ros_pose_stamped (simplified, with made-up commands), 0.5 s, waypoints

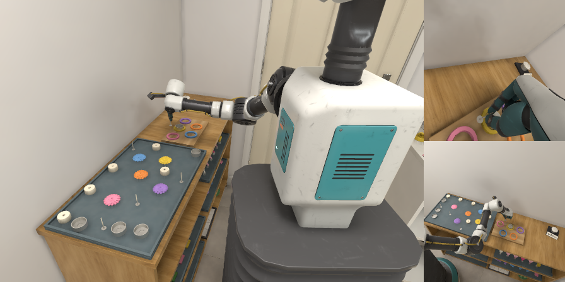R 413 -686 108, 0 -9 -100, 30 -95 8, 0, tips 15 39 124, 16 54 126, 6 44 73, -10 40 64, -21 39 58. Base. Camera 234 415 650, -3 -85 -52, -100 1 4
pose: {position: {x: 0.4130, y: -0.6859, z: 0.1082}, orientation: {x: 0.988, y: 0.150, z: -0.007, w: 0.043}}
gripper: {position: 0.0000}
thumb: {thumb_x: 0.0148, thumb_y: 0.0388, thumb_z: 0.1244}
index: {index_x: 0.0163, index_y: 0.0537, index_z: 0.1259}
middle: {middle_x: 0.0063, middle_y: 0.0438, middle_z: 0.0727}
ring: {ring_x: -0.0095, ring_y: 0.0401, ring_z: 0.0645}
little: {little_x: -0.0211, little_y: 0.0393, little_z: 0.0582}
base: {forward: 0.0000, left: 0.0000, turn_left: 0.000}

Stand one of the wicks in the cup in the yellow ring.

pose: {position: {x: 0.3749, y: -0.7337, z: 0.0879}, orientation: {x: 0.990, y: 0.132, z: -0.010, w: 0.046}}
thumb: {thumb_x: 0.0151, thumb_y: 0.0401, thumb_z: 0.1246}
index: {index_x: 0.0163, index_y: 0.0519, index_z: 0.1254}
middle: {middle_x: 0.0063, middle_y: 0.0438, middle_z: 0.0726}
ring: {ring_x: -0.0096, ring_y: 0.0403, ring_z: 0.0651}
little: {little_x: -0.0207, little_y: 0.0392, little_z: 0.0586}
